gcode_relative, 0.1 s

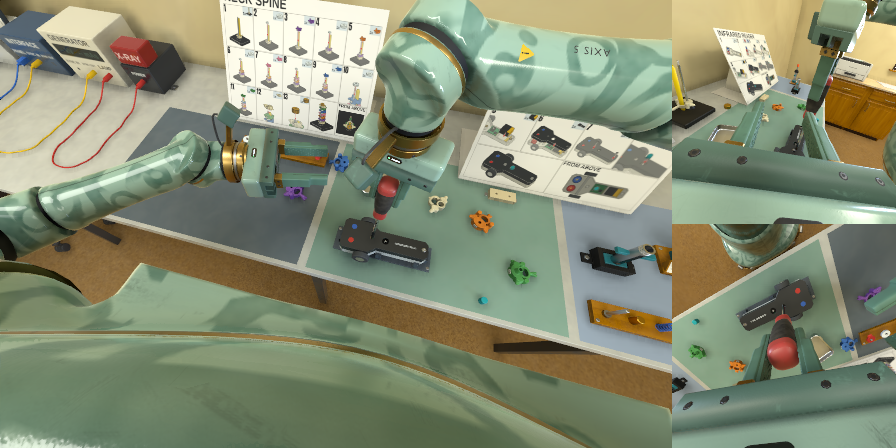R 361 -4 1018, 0 1 -100, 23 97 1, 28. L 394 114 1013, 27 -96 -7, -96 -27 -2, 50. Base. Camera 124 16 1362, 43 11 -90, 25 -97 0

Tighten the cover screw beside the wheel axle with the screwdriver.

T1 G91 G1 X0.3 Y-0.8 Z0.1 A0.1 B0.0 C12.4 S0.1
